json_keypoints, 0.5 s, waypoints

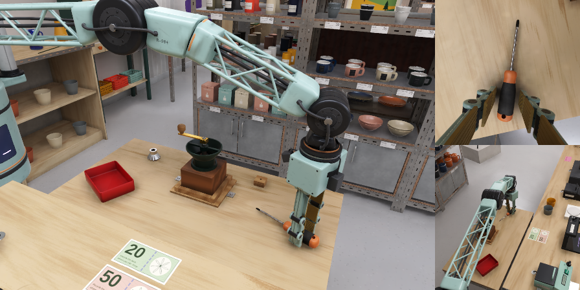R 1112 182 828, 0 0 -100, 34 94 0, 50. Base. Camera 1168 -457 1417, -38 78 -49, 89 45 2
{"arm": {"points": [1112.0, 182.2, 948.4, 1100.1, 149.1, 828.4, 1123.8, 214.8, 828.3]}, "base": [0.0, 0.0, 0.000]}

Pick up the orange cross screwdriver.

{"arm": {"points": [1112.0, 182.2, 949.0, 1108.7, 172.5, 829.0, 1115.4, 191.3, 829.0]}, "base": [0.1, -0.2, 0.000]}
